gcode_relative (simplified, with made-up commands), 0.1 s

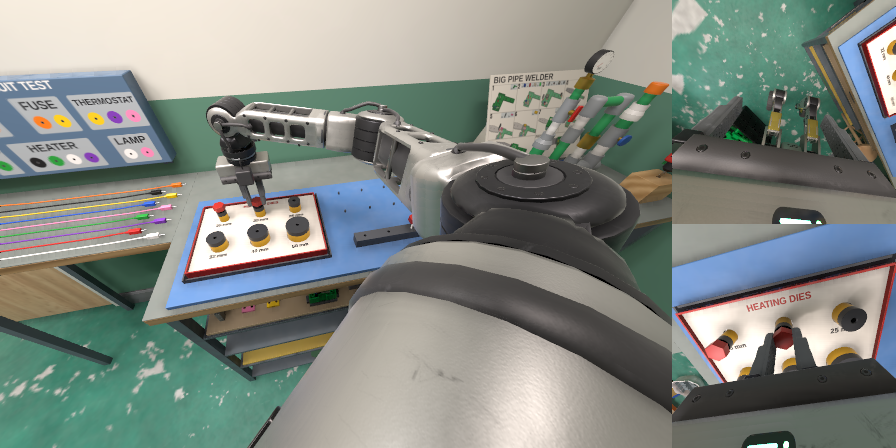R 525 -304 839, 0 0 -100, -64 -77 0, 24. L 361 136 1057, 0 0 -100, 0 -100 0, 110. Base. Head -53 46. Camera 88 -65 1215, 42 -56 -72, -80 -60 0

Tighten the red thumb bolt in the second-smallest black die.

T1 G91 G1 X0.0 Y0.0 Z0.0 A0.0 B0.0 C-11.5 S0.0
